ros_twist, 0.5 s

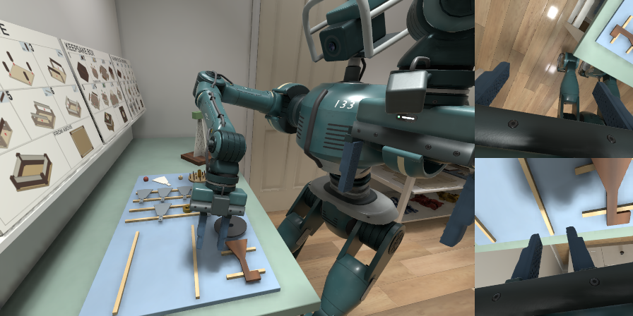R 474 62 879, 25 15 -96, -93 32 -19, 33. L 332 301 1072, 0 0 -100, 0 -100 0, 110. Base. Camera 612 413 1209, -46 -82 -34, -88 48 4

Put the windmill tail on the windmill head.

right_twist: {linear: {x: -0.075, y: 0.024, z: -0.024}, angular: {x: -0.14, y: 0.23, z: 0.04}}
right_gripper: {position: 0.033}
left_twist: {linear: {x: 0.000, y: 0.000, z: 0.000}, angular: {x: 0.00, y: 0.00, z: 0.00}}
left_gripper: {position: 0.110}
cmd_vel: {linear: {x: 0.000, y: 0.000}, angular: {z: 0.000}}
